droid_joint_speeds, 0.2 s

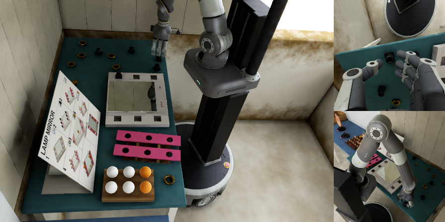R joints 67 23 -9 135 3 25 -148, 154 -357 910, 0 0 -100, 54 84 0, 34, tips 0 -30 176, 30 28 178, 0 27 178, -30 28 178. Torso joints 812. Base. Camera 795 906 1923, -35 -59 -73, -91 41 11

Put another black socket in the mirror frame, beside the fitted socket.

[0.08, 0.21, 0.09, -0.02, 0.14, -0.22, 0.03, 0.78, 0.000, 0.000, 0.000, 0.000, -0.007, -0.001, 0.000, 0.000, 0.000, 0.000, -0.007, -0.001, 0.000, 0.000, 0.000, 0.00]
